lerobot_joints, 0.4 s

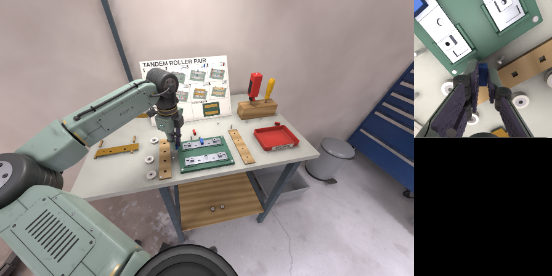R joints -50 100 77 108 -103 -100 70, 687 -36 59, 1 1 -100, -77 64 0, 11. Torso joints 601. Base. Head -18 43. Camera 235 -25 486, 70 -23 -68, -31 -95 0
{"j1.pos": -50.4, "j2.pos": 99.6, "j3.pos": 76.7, "j4.pos": 108.0, "j5.pos": -102.9, "j6.pos": -99.6, "j7.pos": 70.0, "grip.pos": 9, "t1.pos": 600.6, "forward.pos": 0.0, "left.pos": 0.0, "turn_left.pos": 0.0, "pan.pos": -17.9, "tilt.pos": 42.5}

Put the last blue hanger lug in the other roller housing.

{"j1.pos": -42.9, "j2.pos": 101.0, "j3.pos": 75.5, "j4.pos": 115.5, "j5.pos": -106.2, "j6.pos": -98.0, "j7.pos": 97.8, "grip.pos": 0, "t1.pos": 601.3, "forward.pos": 0.0, "left.pos": 0.0, "turn_left.pos": 0.0, "pan.pos": -17.9, "tilt.pos": 42.5}
